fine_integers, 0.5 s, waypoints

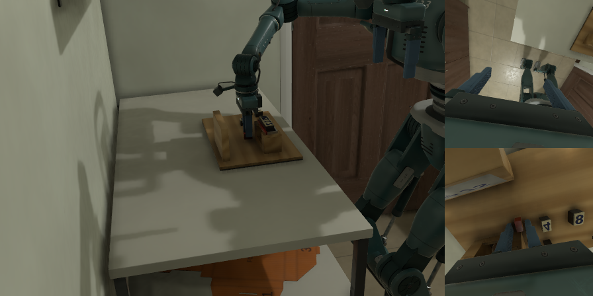R 505 -188 39, 0 0 -100, -5 -100 0, 26. L 310 278 348, 0 0 -100, 0 -100 0, 110. Base. Camera 811 1126 618, -15 -89 -42, -98 19 -6
50458,-18839,3852,-31391,803,-51,2595,31041,27803,34755,31413,15,-6,11000,0,0,0

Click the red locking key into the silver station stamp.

50447,-18871,3105,-31393,789,-70,2595,31026,27801,34757,31412,15,-5,11000,-23,-11,-1
